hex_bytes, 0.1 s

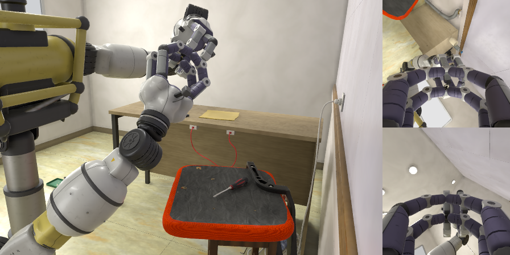R -12 35 926, 33 -69 65, 74 61 27, 0, tips 29 -12 210, 29 11 210, -29 15 211, -29 -16 211. L -11 67 966, -8 48 -87, 67 -62 -41, 6, tips 29 16 209, 29 -15 208, -29 -15 208, -29 15 208. Camera 1274, 0 28 96, 100 -1 0

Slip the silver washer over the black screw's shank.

800800800800800800FFF800800800800800800800800800800800800802807812800800800F368008008008008008008007F380780080D807
